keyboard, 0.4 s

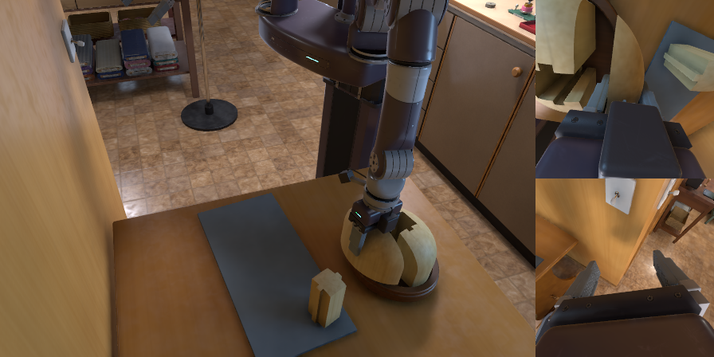R -362 408 1201, -63 55 -55, -77 -32 56, 94. L 219 694 591, -5 100 -3, -86 -6 -50, 50. Base. Camera 816, 0 65 76, 100 -1 0

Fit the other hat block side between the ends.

L> d10 f3 s2 x14
